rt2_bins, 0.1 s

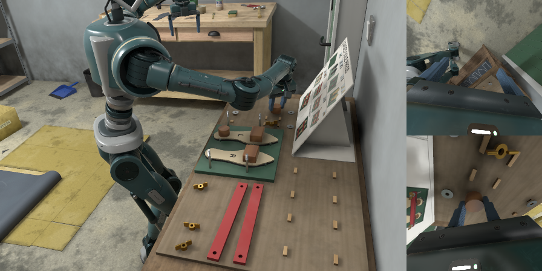R 572 -119 47, 1 28 -96, -100 4 0, 39. L 347 322 286, -1 1 -100, 99 -12 -1, 110. Base. Camera -94 -1243 730, 25 81 -53, 94 -34 -8

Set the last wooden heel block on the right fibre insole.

0 120 125 142 126 128 136 185 128 128 128 128 128 128 0 128 128 128
